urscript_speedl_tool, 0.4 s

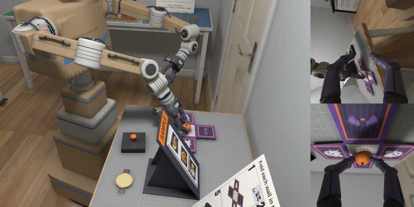R 137 696 785, 53 84 -7, 12 0 99, 32, tips 0 -24 146, 0 24 146. L 44 639 1042, -58 50 -65, 33 87 37, 36, tips 0 27 146, 0 -26 146. Base. Camera 727, 1 59 80, 100 -1 0

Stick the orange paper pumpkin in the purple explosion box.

speedl(in_tool([0.145, 0.107, -0.097, -0.35, 0.02, -0.56]), a=5) # right
rq_move(220) # right
set_thumb([0.000, 0.000, 0.000]) # right
set_index([0.000, 0.000, 0.000]) # right
speedl(in_tool([0.001, -0.001, 0.000, 0.00, 0.00, 0.00]), a=5) # left
rq_move(182) # left
set_thumb([0.000, 0.000, 0.000]) # left
set_index([0.000, 0.000, 0.000]) # left
set_base([0.000, 0.000, 0.000])
